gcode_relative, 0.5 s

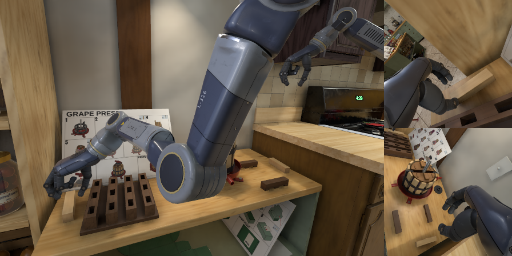R 387 -209 402, 0 1 -100, 71 71 0, 29, tips 15 25 124, 24 69 125, 7 68 125, -10 40 66, -22 39 59. L 420 554 74, -1 17 -99, 4 -98 -17, 38, tips 15 -20 125, 24 -73 125, 7 -73 126, -10 -40 66, -22 -39 60. Base. Camera -131 421 383, 90 -38 -23, -38 -92 4

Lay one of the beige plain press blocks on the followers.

T1 G91 G1 X0.0 Y0.0 Z0.0 A0.0 B0.0 C0.0 S28.9
T2 G91 G1 X2.5 Y5.3 Z-6.3 A0.1 B0.1 C3.6 S37.7
